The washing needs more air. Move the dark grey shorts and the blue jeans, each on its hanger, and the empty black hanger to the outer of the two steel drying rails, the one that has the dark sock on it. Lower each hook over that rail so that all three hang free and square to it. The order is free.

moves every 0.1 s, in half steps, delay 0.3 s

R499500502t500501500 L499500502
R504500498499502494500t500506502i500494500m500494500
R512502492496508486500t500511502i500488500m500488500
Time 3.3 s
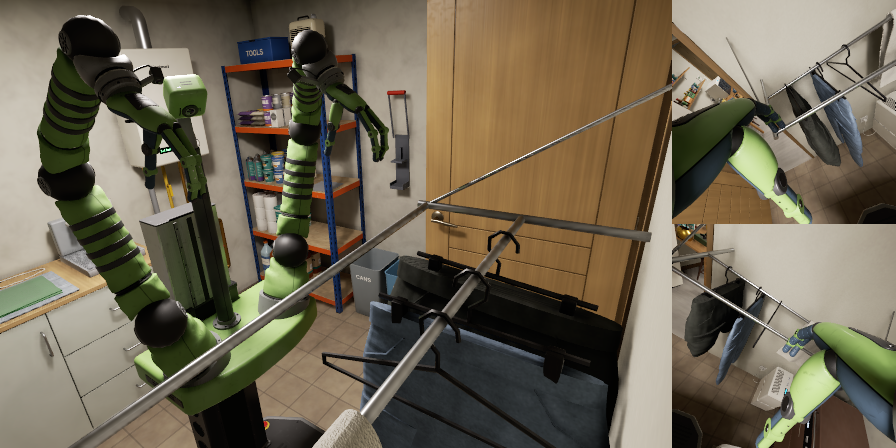C522 R431540404500600500580500439118t515472641i523610644m506610644e350544460 L507546470500600500420500561118t515527641i523390644m506390644e475543565

R522504485493512477500t500511504i500488500m500488500
R532506479491518470500t500512501i500488500m500488500
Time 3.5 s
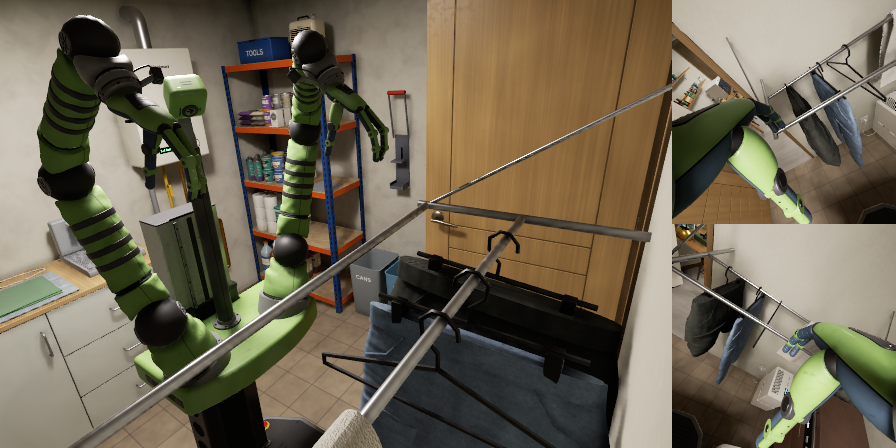C522 R432540404501600500579500439118t515475642i523609644m506609644e350545460 L507546470500600500420500561118t515527641i523390644m506390644e475543565

R537508476490520464500t500509499i500488500m500488500
R540508476490520461500t500505498i500488500m500488500
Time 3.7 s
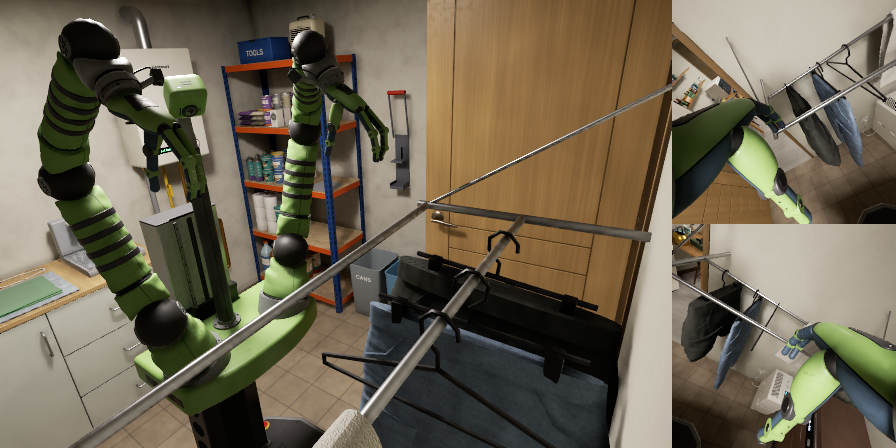C522 R434541403507600498577494437102t515482644i523599644m506600644e349545462 L507546470500600500420500561118t515527641i523390644m506390644e475543565

R538510474488520460500t500505500i500488500m500488500
R538510474488520460500t500506501i500488500m500488500
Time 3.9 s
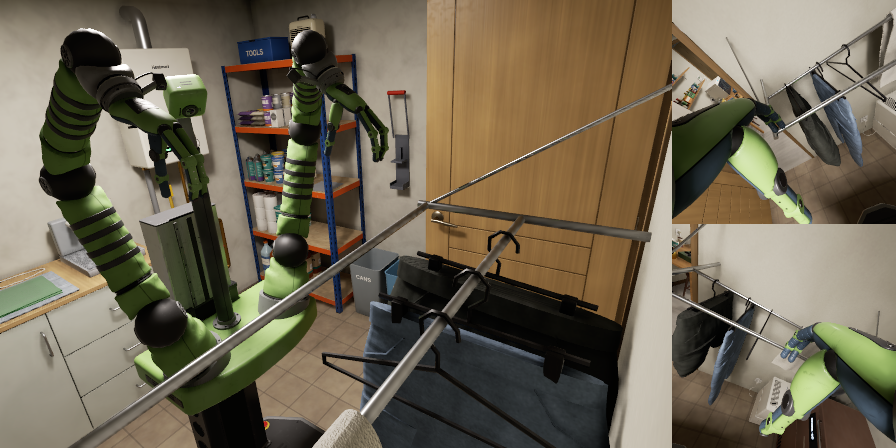C522 R438541401517598495572484432087t515490644i523592644m506592644e347546466 L507546470500600500420500561118t515527641i523390644m506390644e475543565

R540510476487522462500i500488500m500488500
R540510476489522463500t500507499i500488500m500488500
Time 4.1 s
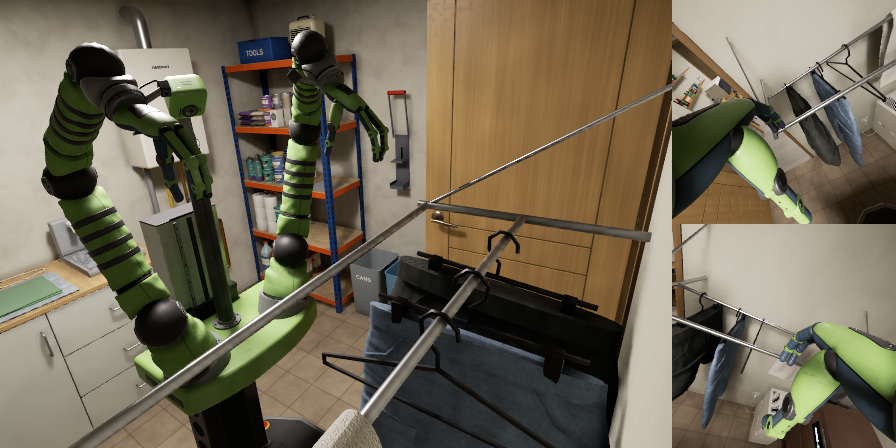C522 R442542398529595491565474429079t515490646i523584644m506584644e346547470 L507546470500600500420500561118t515527641i523390644m506390644e475543565

R540512478490520461500t500507501i500488500m500488500
R539516480490518458500t500510502i500489500m500489500 L500498500
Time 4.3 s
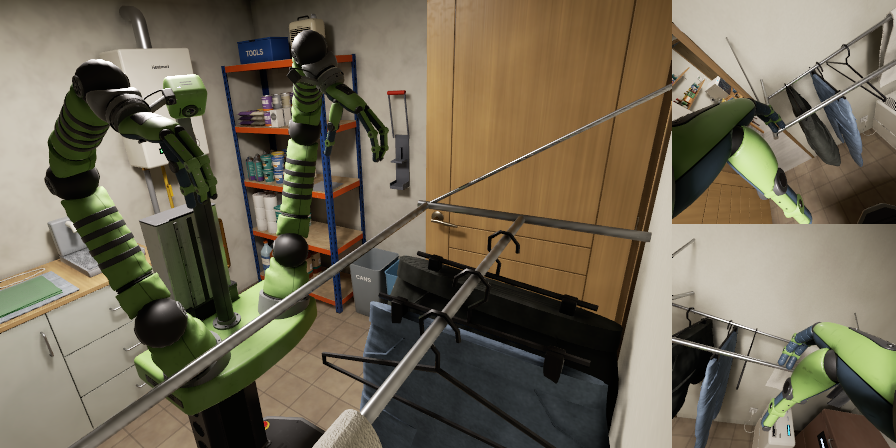C522 R446543395539591485556464426066t515495644i523576644m506576644e345548474 L507546470500600500420500561118t515527641i523390644m506390644e475543565

R538518484490514458500t500512502i500495500m500495500
R536522487490512458500t500511501i500497500m500497500
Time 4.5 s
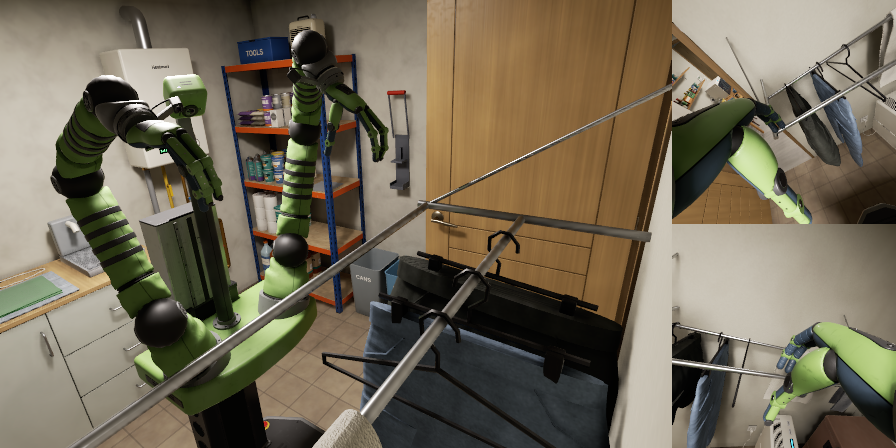C522 R451544393548585480547456423055t515499645i523568644m506569644e345549479 L507546470500600500420500561118t515527641i523390644m506390644e475543565

R533526493491508457500t500511500
R531528497492504455500t500511500
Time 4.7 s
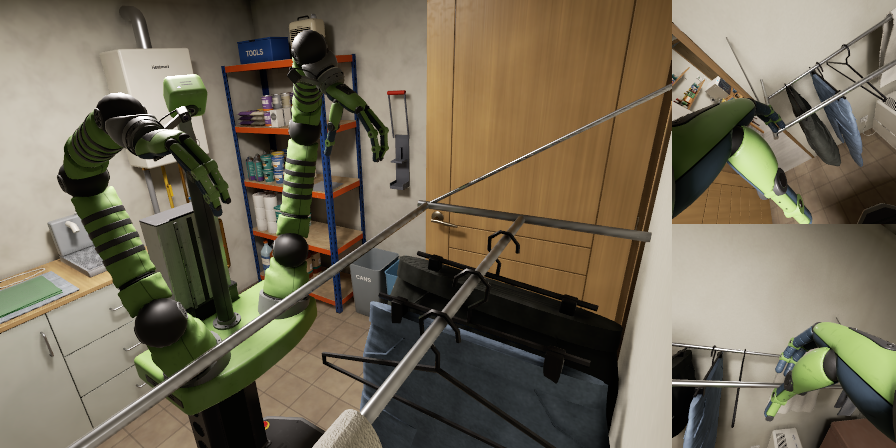C522 R455545391558578475537448423042t515506646i523562644m506563644e346550483 L507546470500600500420500561118t515527641i523390644m506390644e475543565

R530530501493500454500t500501500i500498499m500498499
R529534502495498455500t500504501i499496499m500497499
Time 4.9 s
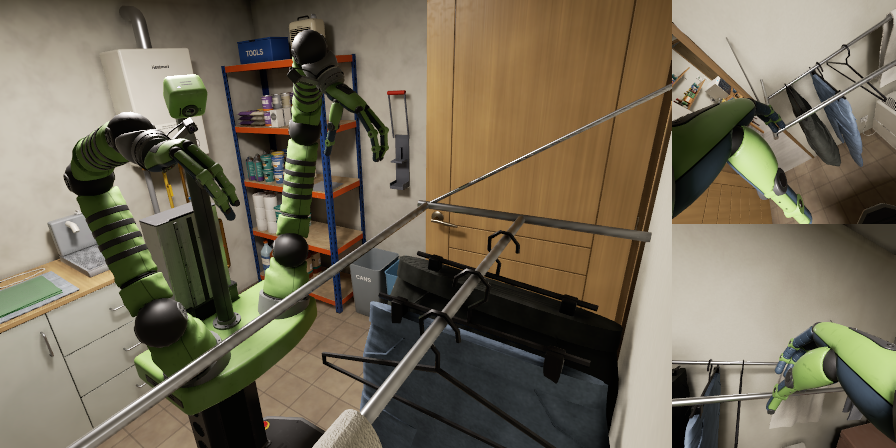C522 R459547390566569471527442423034t515513646i523562644m506562644e347551487 L507546470500600500420500561118t515527641i523390644m506390644e475543565

R526538503497496456500t499501500i500499500m500499500
R524542502499492456500t500506500i500499500
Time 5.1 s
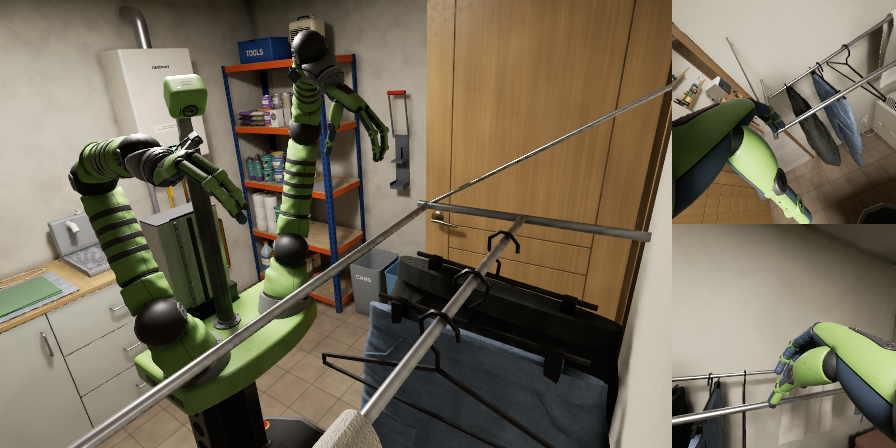C522 R462549390575558470518437424028t515518647i523561644m506562644e346552489 L507545470500600500420500561118t515527641i523390644m506390644e475543565

R522546497505488458500t500508500i500498499m500499500
R520550491513486462500t500501499i500502500m500501500
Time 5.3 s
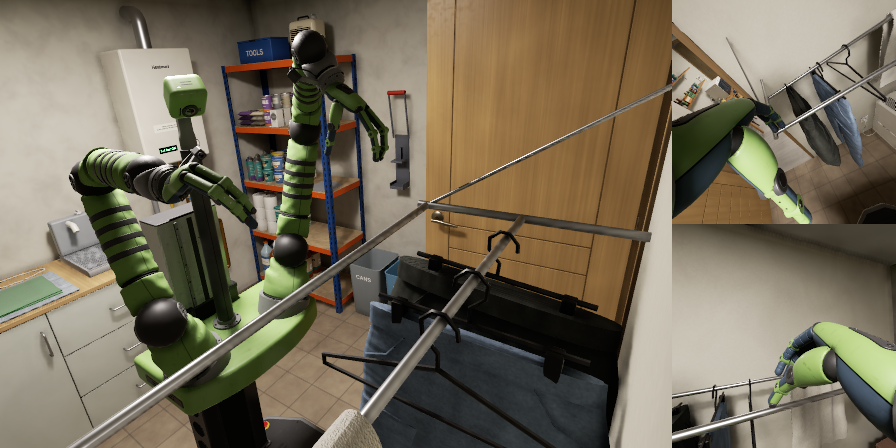C522 R465551390583547470510435425025t515519647i523559643m506560643e346552489 L507546470500600500420500561118t515527641i523390644m506390644e475543565

R514552486521482468500t500498500
R509554482526478474500
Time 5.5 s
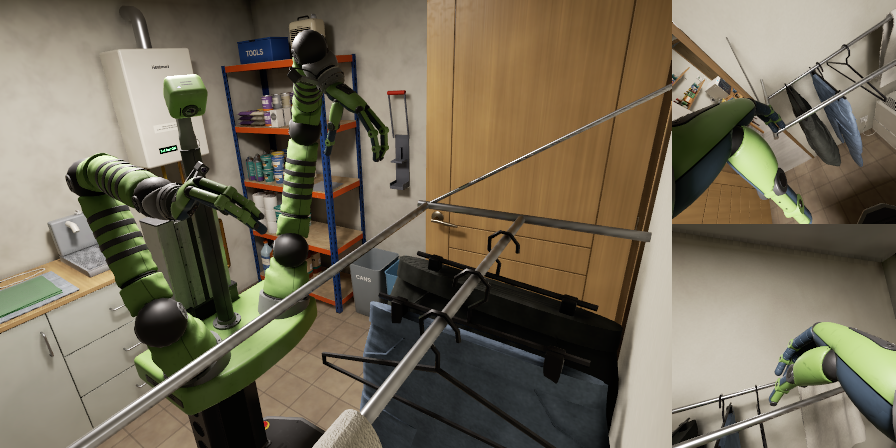C522 R467555391589536473504435425022t515522647i523558643m506560643e344552485 L507545470500600500420500561118t515527641i523390644m506390644e475543565

R506556479529476480500
R505556478532474482500
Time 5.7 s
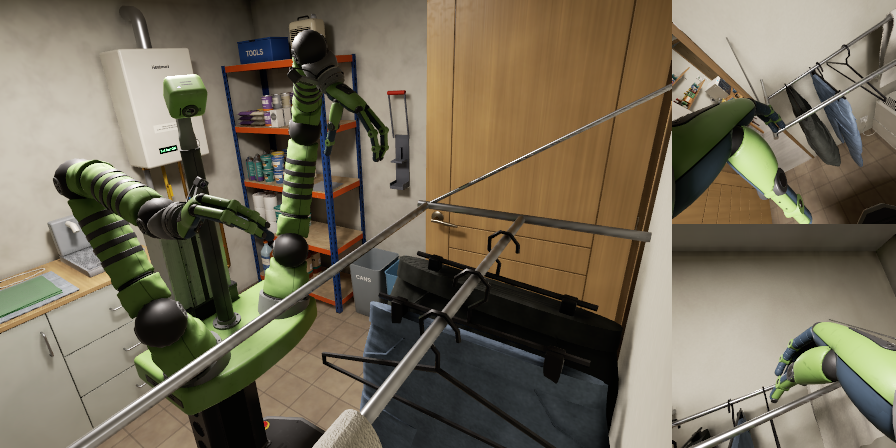C522 R469559390594527480501439421023t515522647i523560643m506561643e341550476 L507546470500600500421500561118t515527641i523390644m506390644e475543565

R505554478534474483500
R505554478532474485500
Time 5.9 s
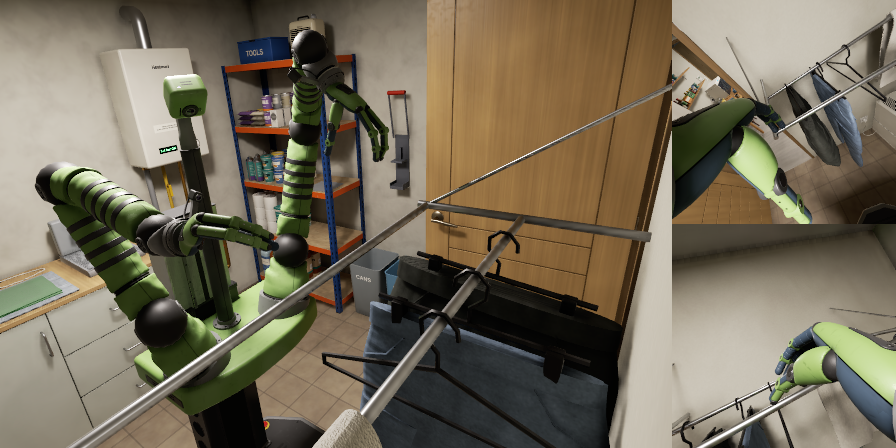C522 R470564389597522489503446416025t515521647i523561643m506561644e337550466 L507546470500600500421500561118t515527641i523390644m506390644e475543565

R505554478532474485500
R505554478532474485500
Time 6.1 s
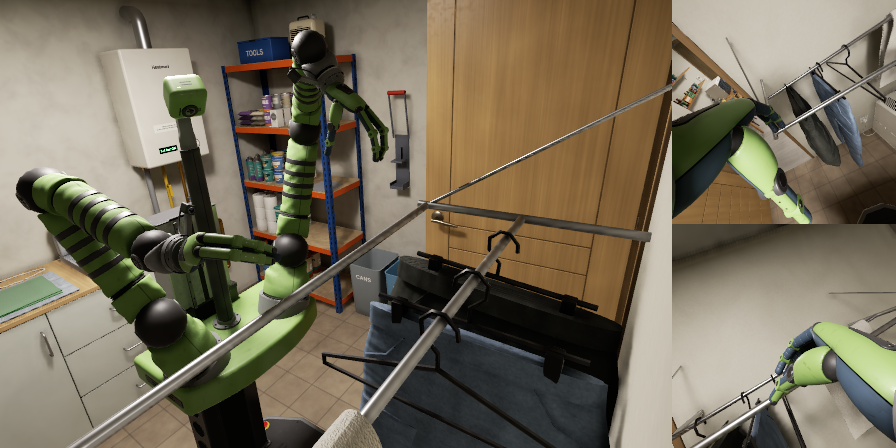C522 R471568387598518500508455411025t515521647i523561643m506561644e334551456 L507546470500600500421500561118t515527641i523390644m506390644e475543565

R506556477532474485500
R509556476532474485500
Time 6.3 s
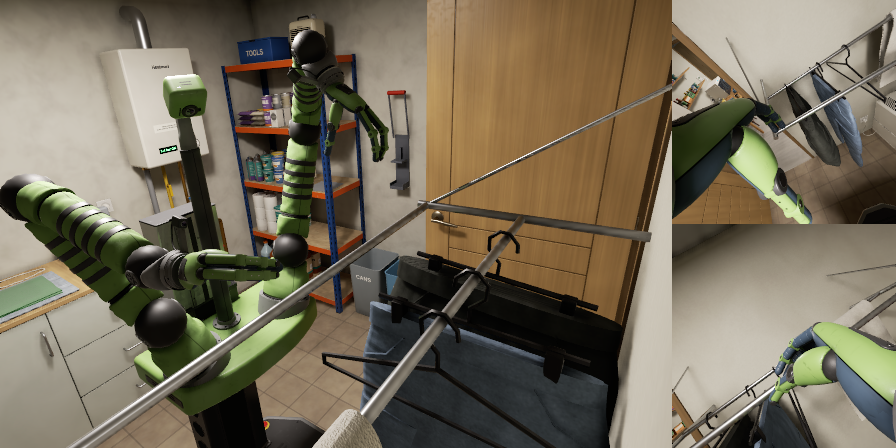C522 R471573386599513509513464408025t515521647i523561643m506561644e333552447 L507546470500600500420500561118t515527641i523390644m506390644e475543565

R512554476532474485500
R517552473532476482500
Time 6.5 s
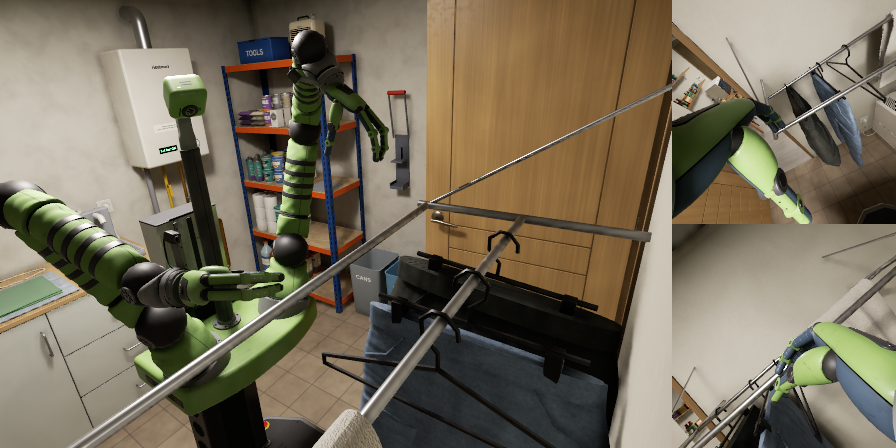C522 R472578384598507518520472406025t515521647i523561643m506561644e333553439 L507546470500600500420500561118t515527641i523390644m506390644e475543565

R525552469532478479500
R537550463532480477500
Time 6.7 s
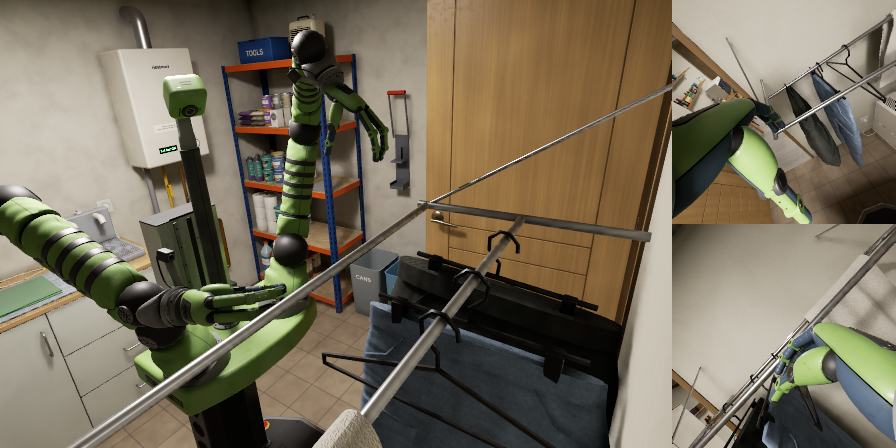C522 R473583382596500527526481405025t515521647i523561643m506561644e336553432 L507546470500600500420500561118t515527641i523390644m506390644e475543565

R553540456528484474500
R571528447524492473500
